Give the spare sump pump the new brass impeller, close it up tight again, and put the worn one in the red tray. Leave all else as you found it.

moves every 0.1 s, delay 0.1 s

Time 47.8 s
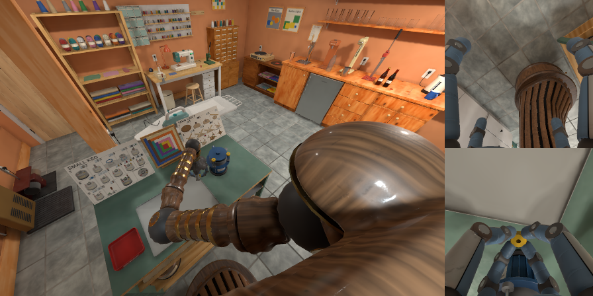C546 R459717392500600499495501600021t500480679i519500678m499520679r479500679e453634289 L383731151500600500425500566196t500610679i610500679m500390679r390500679e486646137 E464546

R496544486500512501500e507509493
R498536493e509511499
R500526497e507508501
R501516499t499507496i491502495m501490495r511499494
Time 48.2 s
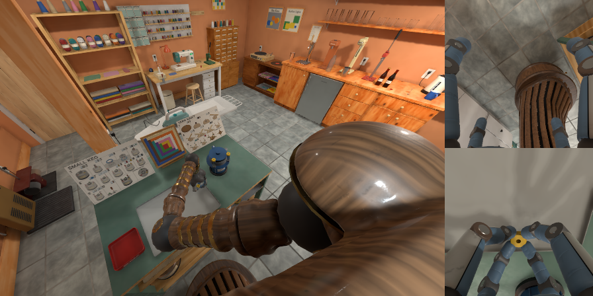C546 R456737386500600499514501599021t500480679i519500678m499520679r479500679e456639286 L383731151500600500424500566196t500610679i610500679m500390679r390500679e486646137 E464546

R501507500t500502499i497500499m500497499r503500499
Rt500499500i501500500m500501500r499500500
Rt500499500i501500500m500501500r499500500
Rt500498500i502500500m500502500r498500500
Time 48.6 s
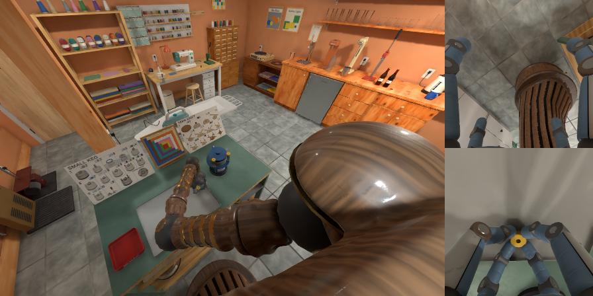C546 R456741385500600499514501599023t500479679i520499678m499521679r478500680e457640287 L383731151500600500424500566196t500610679i610500679m500390679r390500679e486646137 E464546

Rt500498500i502500500m500502500r498500500
Rt500494500i507500500m500506500r494500500
R502499500t500494500i507501501m501506500r493500500
Rr493500500
